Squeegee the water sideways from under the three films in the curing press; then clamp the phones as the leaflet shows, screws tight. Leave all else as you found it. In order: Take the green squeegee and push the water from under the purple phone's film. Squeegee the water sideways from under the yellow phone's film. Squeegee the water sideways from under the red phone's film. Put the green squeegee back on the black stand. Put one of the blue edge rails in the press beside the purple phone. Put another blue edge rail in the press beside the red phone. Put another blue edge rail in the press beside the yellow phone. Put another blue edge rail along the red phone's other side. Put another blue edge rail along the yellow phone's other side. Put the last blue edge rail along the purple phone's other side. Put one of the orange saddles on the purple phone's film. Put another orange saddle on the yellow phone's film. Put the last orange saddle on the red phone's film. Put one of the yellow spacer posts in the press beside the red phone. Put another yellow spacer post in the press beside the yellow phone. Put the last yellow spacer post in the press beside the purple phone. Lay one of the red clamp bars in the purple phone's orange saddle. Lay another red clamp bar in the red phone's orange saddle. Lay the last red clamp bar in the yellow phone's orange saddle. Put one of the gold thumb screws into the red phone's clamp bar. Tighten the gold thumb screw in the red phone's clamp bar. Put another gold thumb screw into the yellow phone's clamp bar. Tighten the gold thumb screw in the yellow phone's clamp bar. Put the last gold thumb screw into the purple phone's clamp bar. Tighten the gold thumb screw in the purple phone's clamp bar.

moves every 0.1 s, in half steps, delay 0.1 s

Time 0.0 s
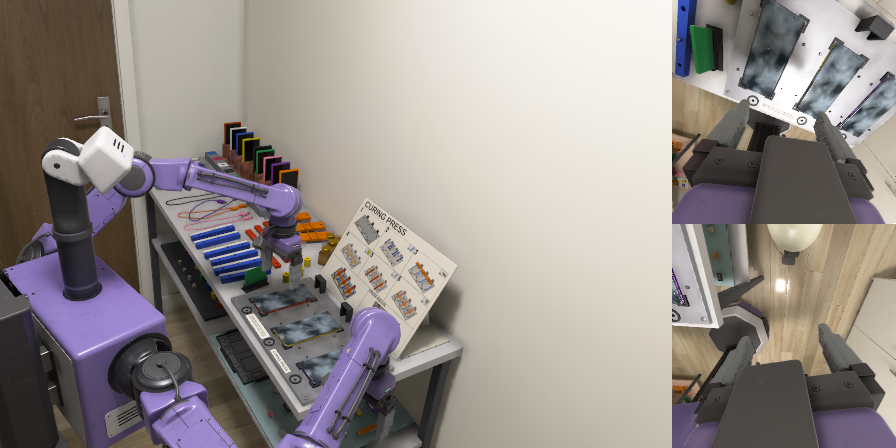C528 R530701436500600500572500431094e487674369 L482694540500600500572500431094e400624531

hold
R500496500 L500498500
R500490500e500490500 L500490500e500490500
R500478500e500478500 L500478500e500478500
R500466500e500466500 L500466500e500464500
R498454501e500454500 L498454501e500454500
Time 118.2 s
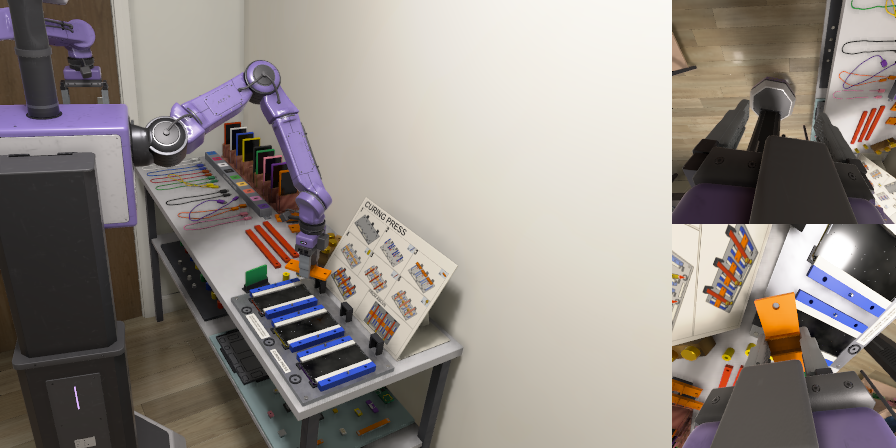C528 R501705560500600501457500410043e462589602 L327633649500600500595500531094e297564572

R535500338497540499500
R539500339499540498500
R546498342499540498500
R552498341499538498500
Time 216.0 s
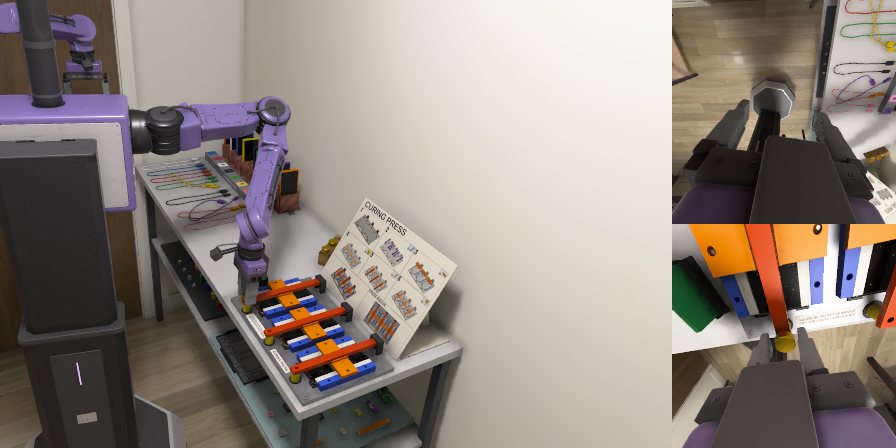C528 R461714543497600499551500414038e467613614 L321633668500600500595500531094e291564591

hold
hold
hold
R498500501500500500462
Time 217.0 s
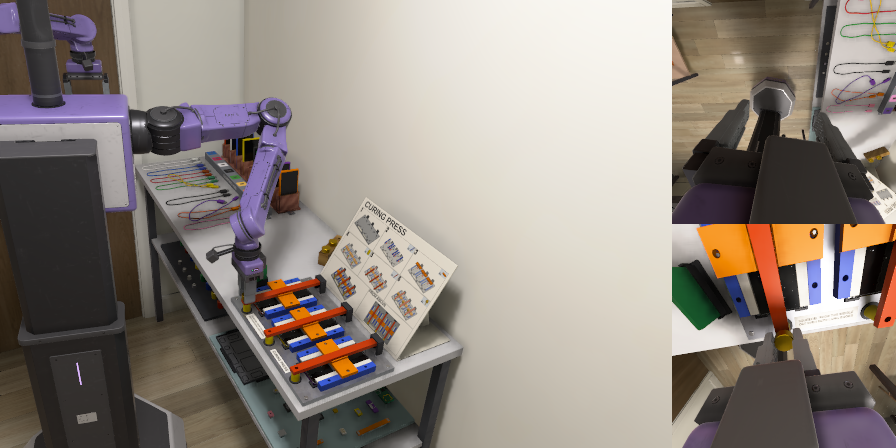C528 R461713543500600500551500414026e467614613 L321633668500600500595500531094e291564591

R500500500500590500500
R500500500500628500500
R500500500500642500500
R500500500500648500500
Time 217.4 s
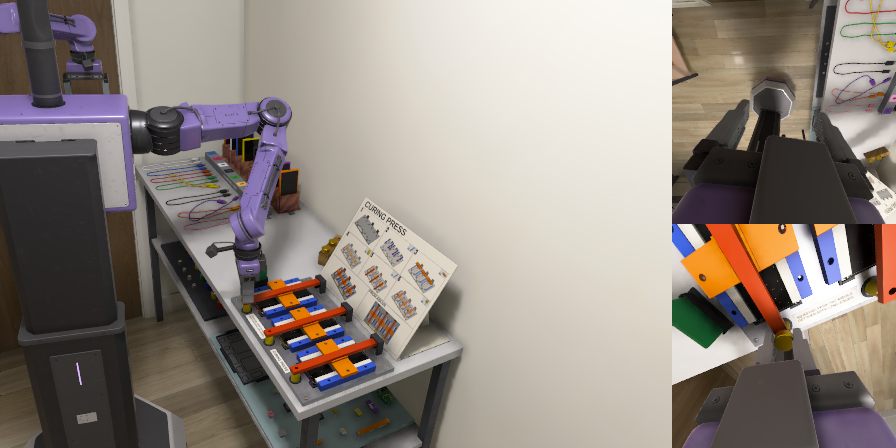C528 R461713543500600500517500402026e468613613 L321633668500600500595500531094e291564591

R500500500500650500500
R500500500500650500500
R500500500500650500500
R500500500500650500500
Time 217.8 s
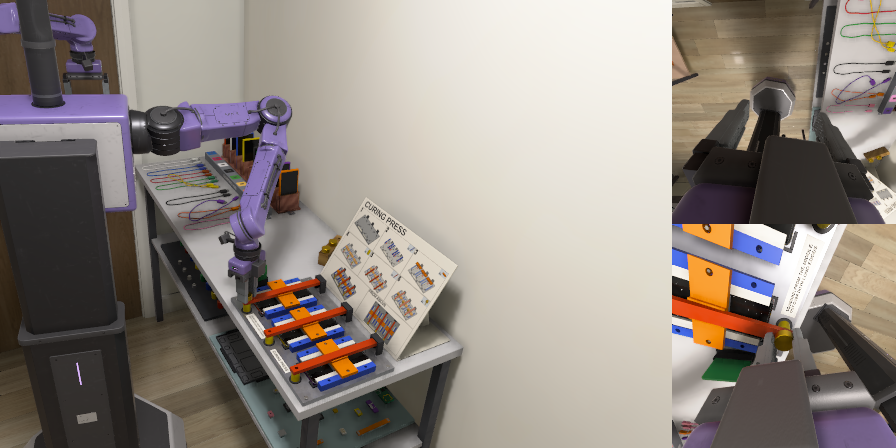C528 R461713543500600500433500425026e468611612 L321633668500600500595500531094e291564591

R500500500500650500500
R500500500500650500500
R498500501500650500500
R498500501500650500500
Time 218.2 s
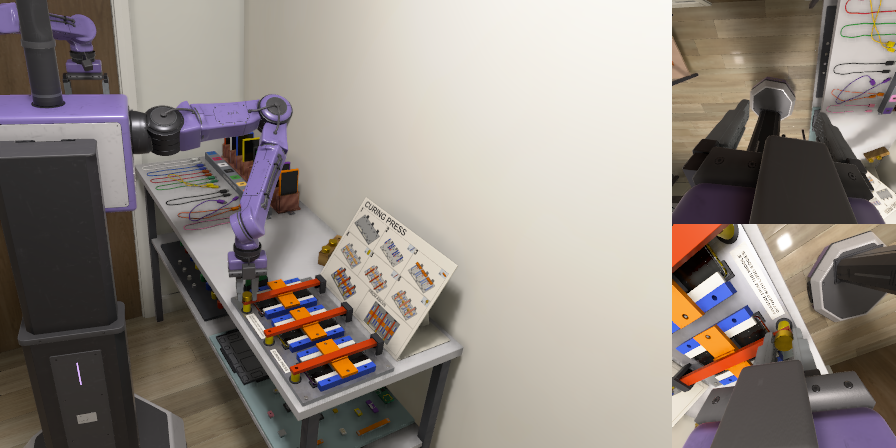C528 R461713543500600500400500497026e468610611 L321633668500600500595500531094e291564591

R498498501500650500500
R498498501500650500500
R498498501500652500500
R498498501500652500500
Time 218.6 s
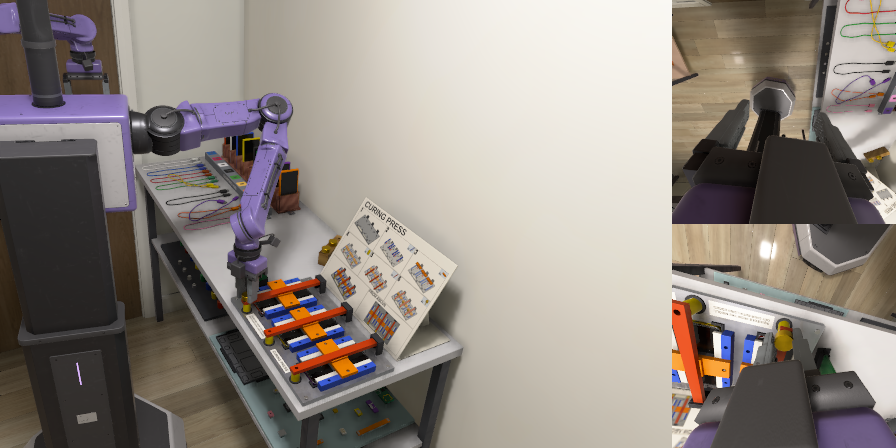C528 R461714543500600500429500571026e469609611 L321633668500600500595500531094e291564591

R498498501500650500500
R498498501500650500500
R498498501500650500500
R498498501500650500500
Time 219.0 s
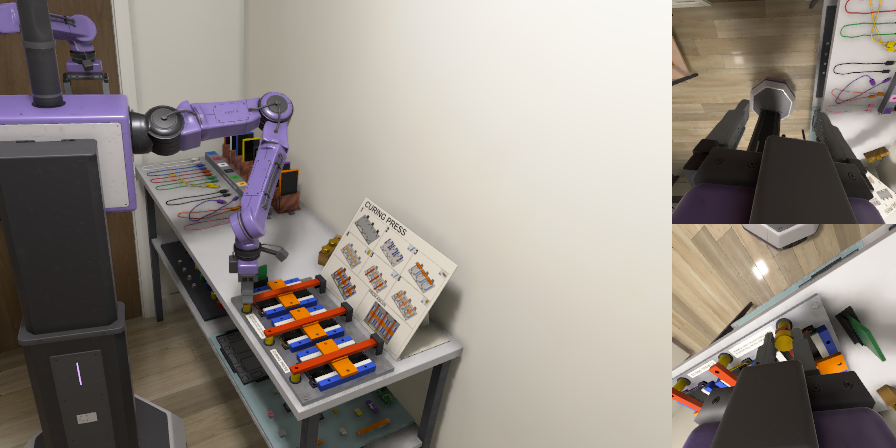C528 R461714543500600500503500600026e469608610 L321633668500600500595500531094e291564591

R498498501500650500500
R498498501500650500500
R498498501500642500500
R498498501500606500500
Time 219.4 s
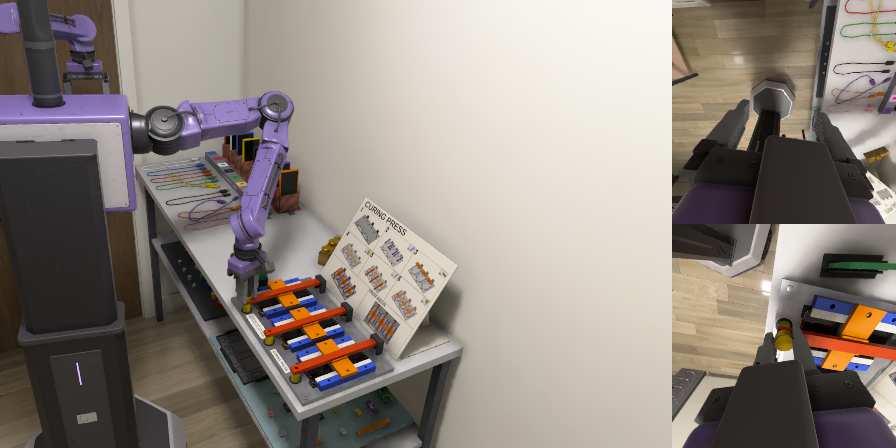C528 R461714543500600500575500566026e469607609 L321633668500600500595500531094e291564591

hold
R498498501500526500500
hold
hold
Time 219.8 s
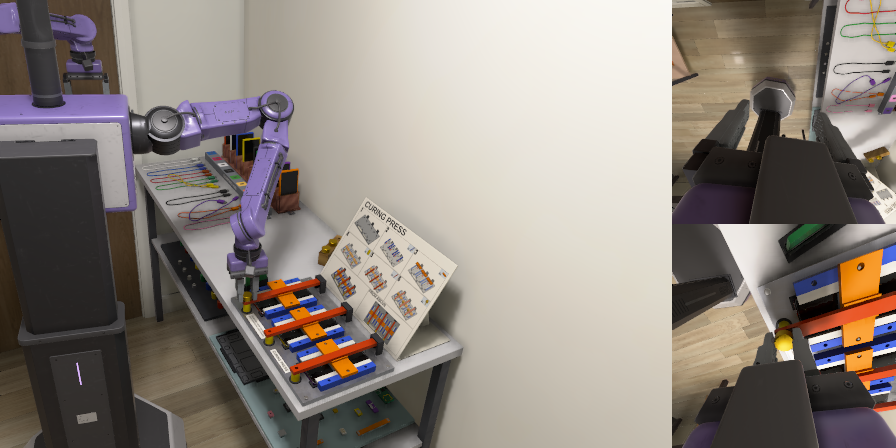C528 R461714543500600500593500536026e469607609 L321633668500600500595500531094e291564591

hold
R498498501500500500512
hold
hold
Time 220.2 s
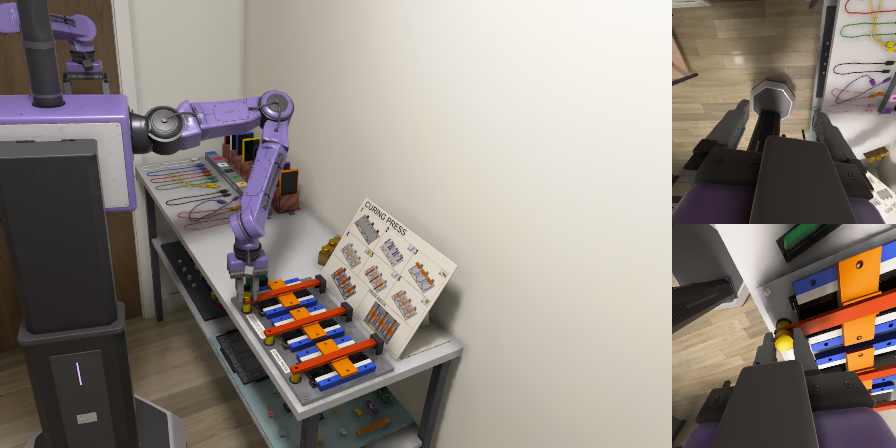C528 R461714543500600500594500535038e469607609 L321633668500600500595500531094e291564591

hold
R502500499500492500500
R502500499500452500500
R500500500500408500500
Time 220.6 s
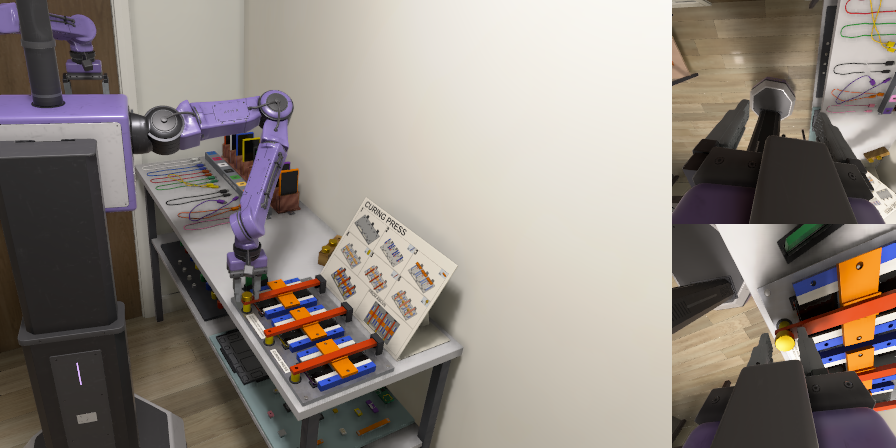C528 R461713543500600500593500537038e469607609 L321633668500600500595500531094e291564591

R500500500500372500500e500500500
R499500498500356500500
R499500498500350500500
R499500498500348500500
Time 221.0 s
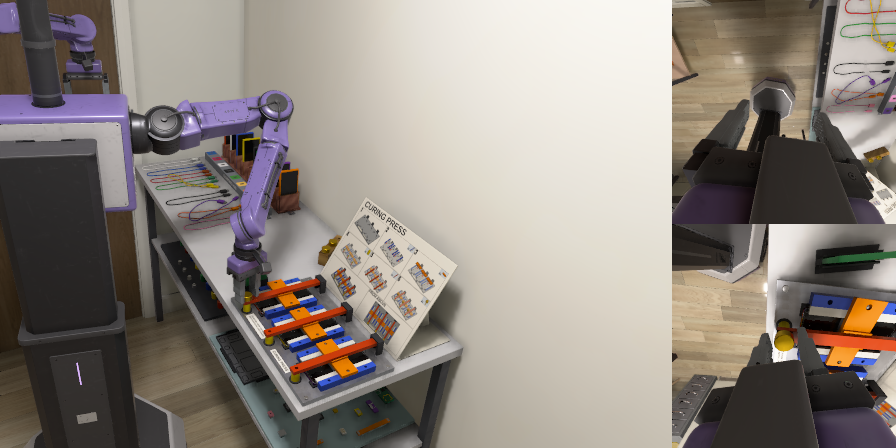C528 R461713543500600500551500586038e469607609 L321633668500600500595500531094e291564591

R500500500500346500500
R500498500500346500500
R498500501500346500500
R500498500500346500500
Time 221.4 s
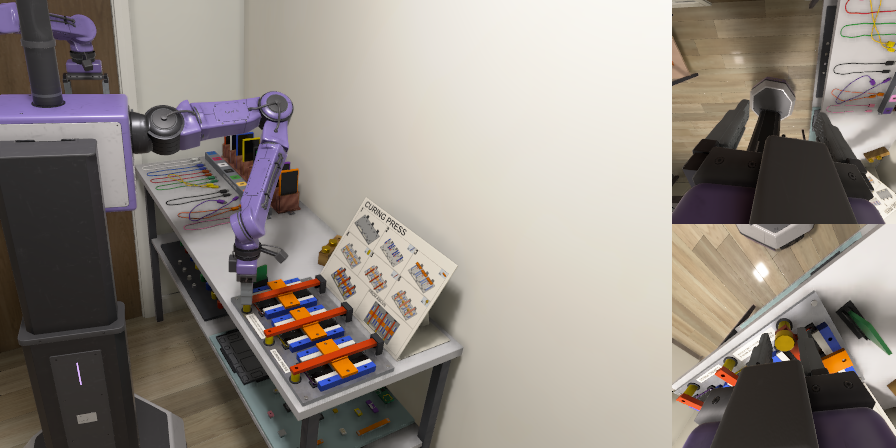C528 R461713543500600500471500596038e469609610 L321633668500600500595500531094e291564591

R500500500500346500500
R500500500500346500500
R500500500500346500500
R500500500500346500500
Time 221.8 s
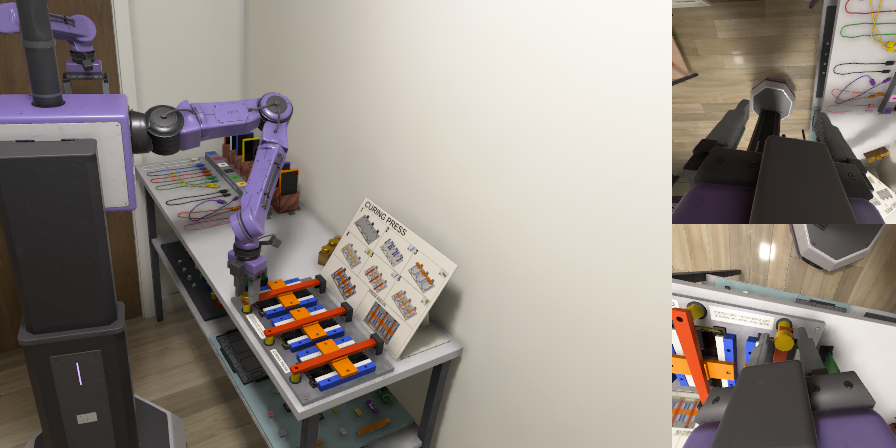C528 R461713543500600500410500543038e468610611 L321633668500600500595500531094e291564591

R500500500500346500500
R500500500500348500500
R500500500500348500500
R500500500500348500500
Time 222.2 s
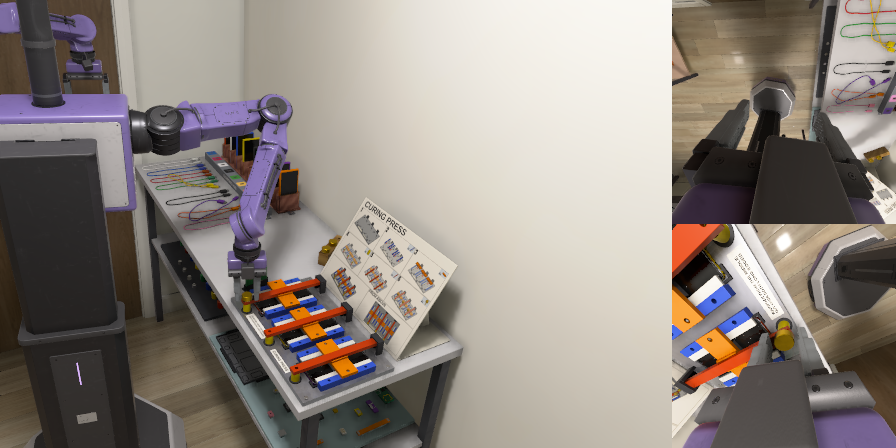C528 R461713543501600500407500462038e468611612 L321633668500600500595500531094e291564591

R500500500500346500500
R498500501500346500500
R499498498498346501500
R498500501498346501500
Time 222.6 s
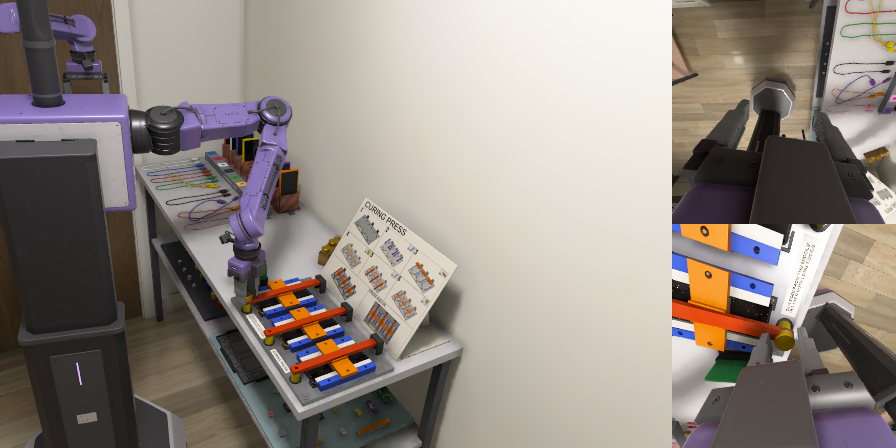C528 R461714543501600500466501406038e468613613 L321633668500600500595500531094e291564591

R500500500500346500500
R500500500500346500500
R500500500500346500500
R500500500500346500500e495504504
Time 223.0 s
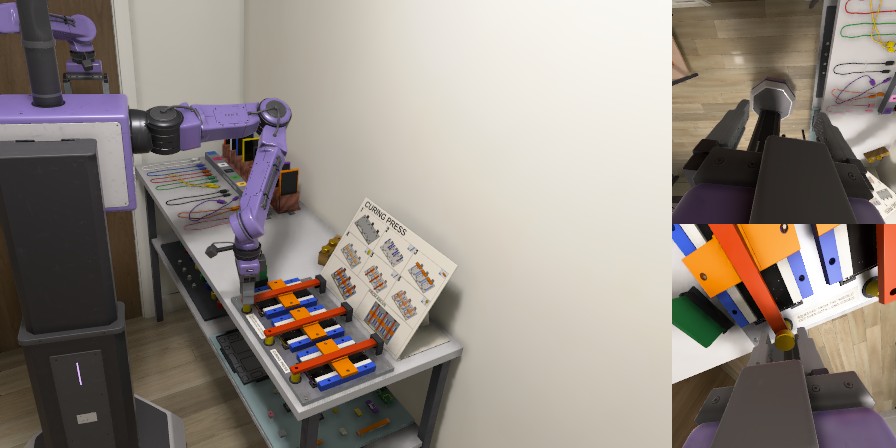C528 R461713543500600501547500412038e467614614 L321633668500600500595500531094e291564591

R500500500500346500500
R500500500500354500462
R499498498500394500500
R498498501500438500500
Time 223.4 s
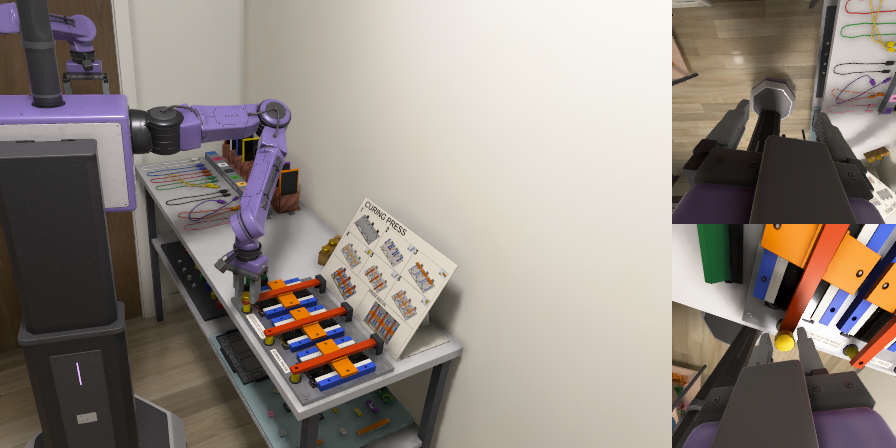C528 R461714543500600501596500473027e467615614 L321633668500600500595500531094e291564591

hold
R498498501500500500500
R498498501500544500500
R500498500500590500500
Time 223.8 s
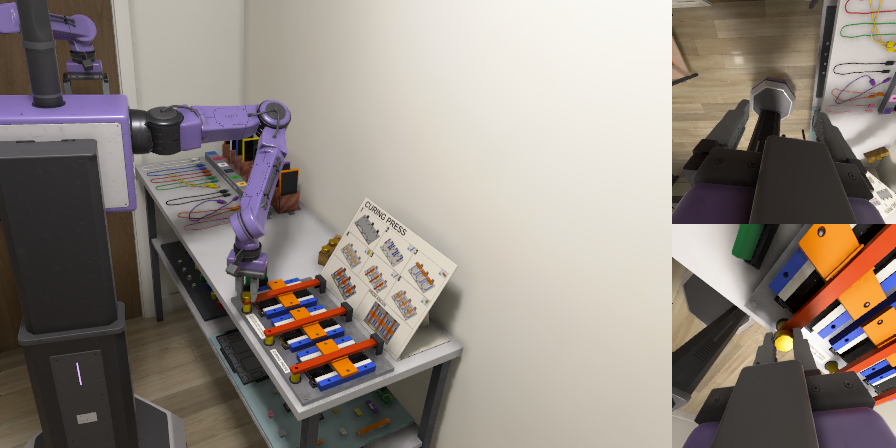C528 R461713543500600500599500489026e467615615 L321633668500600500595500531094e291564591

R500498500500628500500
R499498498500646500500
R497498499500652500500
R498498501500652500500
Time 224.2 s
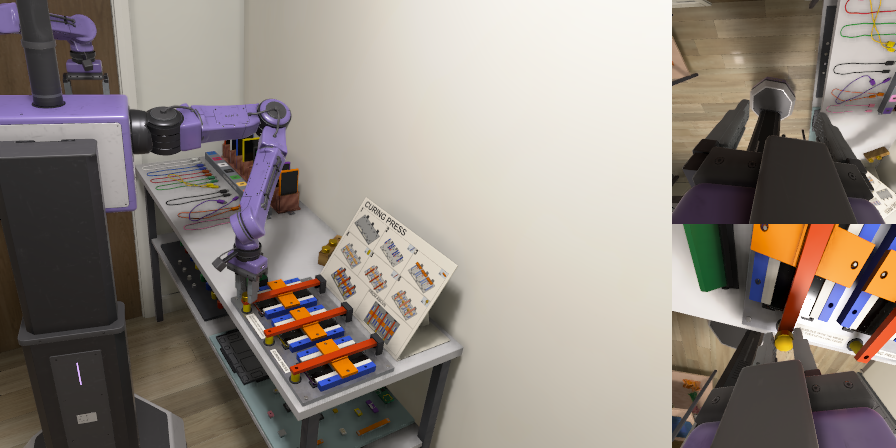C528 R461714543500600501572500431026e467614614 L321633668500600500595500531094e291564591

R498498501500652500500
R498498501500654500500
R498498501500654500500
R498498501500654500500
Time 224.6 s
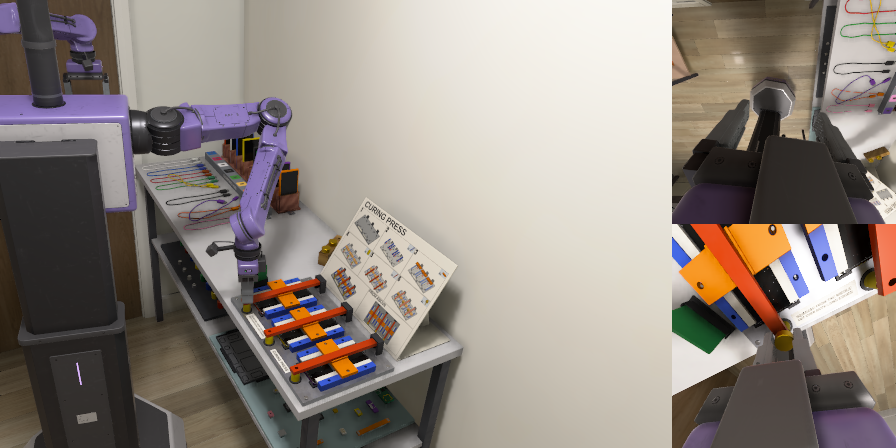C528 R461714543500600500498500400026e468613613 L321633668500600500595500531094e291564591

R498498501500654500500
R498498501500654500500
R498498501500654500500
R498498501500654500500
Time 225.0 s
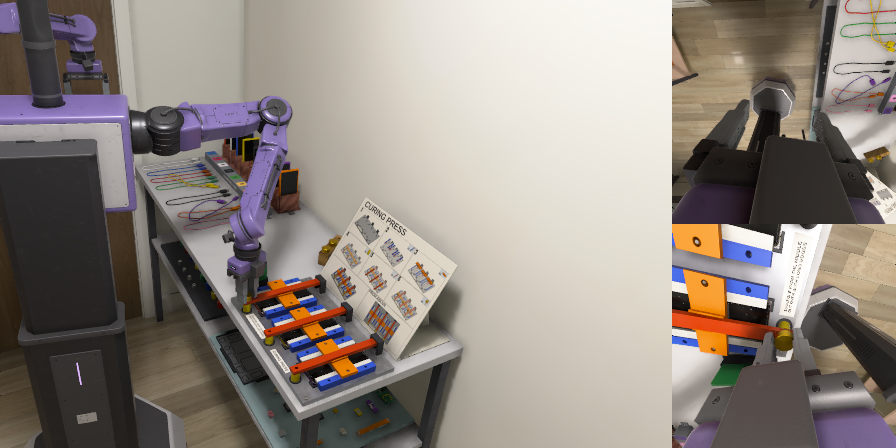C528 R461714543500600500424500435026e468611612 L321633668500600500595500531094e291564591

R498498501500654500500
R498500501500652500500
R498500501500652500500
R498500501500654500500
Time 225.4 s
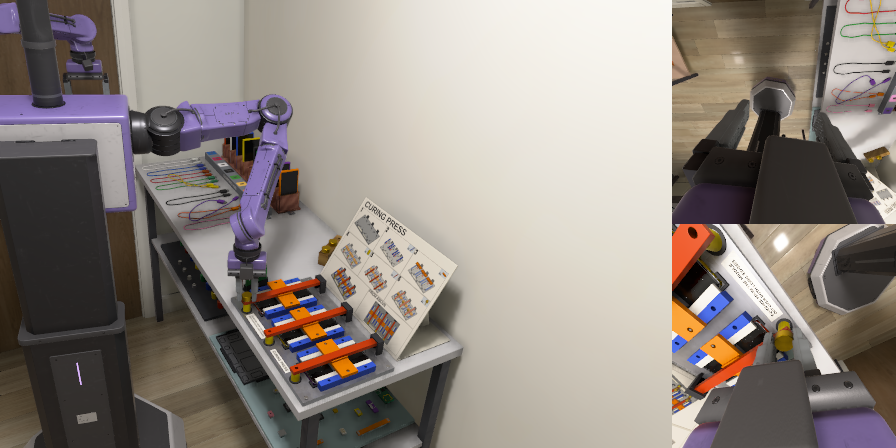C528 R461714543500600500401500512026e468610611 L321633668500600500595500531094e291564591

R498500501500654500500
R498500501500654500500
R498500501500654500500
R498500501500654500500
